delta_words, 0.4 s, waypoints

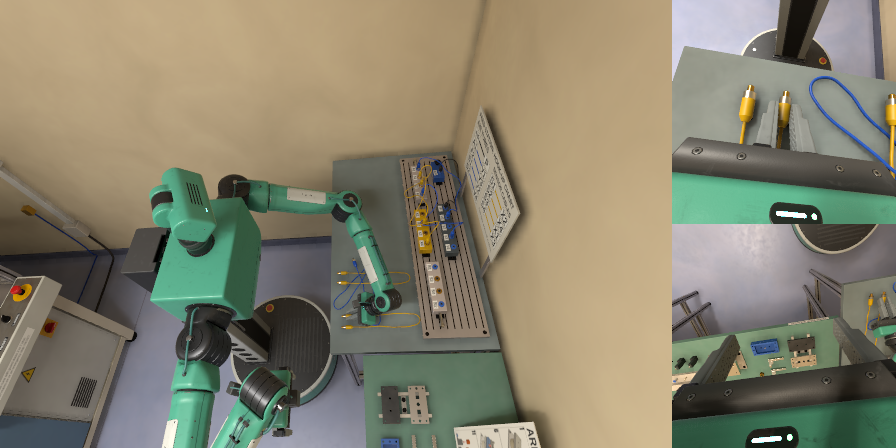R -229 926 96, 0 100 0, 0 0 100, 110. L -104 1281 429, -70 72 1, 2 0 100, 14. Base. Camera 1298, -10 83 55, 99 12 0

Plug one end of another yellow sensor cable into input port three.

R right 0 L right 4 up 23 tipright 1 close 14 B500500500
